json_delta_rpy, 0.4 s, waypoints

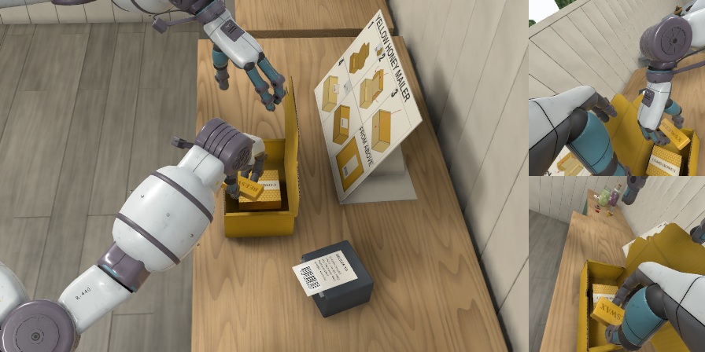R 779 -279 139, -1 0 -100, 73 68 -1, 35, tips 22 29 153, 29 84 155, 5 84 154. L 823 -187 311, 17 -6 -98, -54 83 -14, 109, tips 22 7 153, 30 -123 155, 6 -123 155. Base. Camera 476 -1179 1197, 25 63 -74, 94 -35 2

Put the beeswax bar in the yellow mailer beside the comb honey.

{"right": {"position": {"x": 45.8, "y": 69.3, "z": -5.5}, "rotation": {"roll": -0.2, "pitch": -0.5, "yaw": 4.2}, "grip": 0.17, "thumb": {"thumb_x": 0.6, "thumb_y": 15.9, "thumb_z": -3.4}, "index": {"index_x": 0.6, "index_y": -9.7, "index_z": -2.2}, "middle": {"middle_x": 0.3, "middle_y": -6.1, "middle_z": -1.9}}, "left": {"position": {"x": 30.0, "y": -7.8, "z": 28.7}, "rotation": {"roll": -2.7, "pitch": 1.2, "yaw": 17.2}, "grip": 0.91, "thumb": {"thumb_x": 0.1, "thumb_y": 0.3, "thumb_z": 0.0}, "middle": {"middle_x": 0.0, "middle_y": 0.5, "middle_z": 0.0}}}
